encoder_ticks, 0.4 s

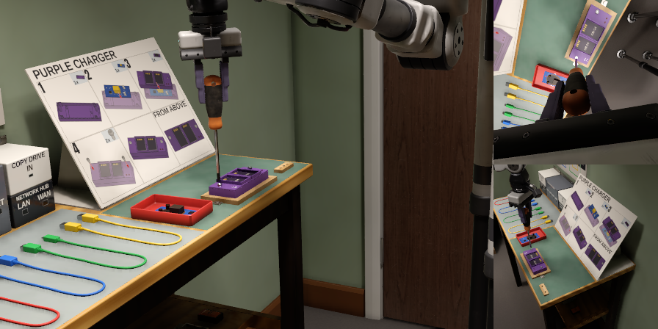R joints -70 108 79 121 68 90 19, 634 42 204, 0 0 -100, -95 -32 0, 32. Torso joints 614. Camera 293 1515 518, 18 -94 -29, -98 -18 -5
1249,3282,2943,3420,2824,3069,2265,32,614

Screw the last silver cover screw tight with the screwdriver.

1243,3289,2951,3415,2821,3060,1636,22,614
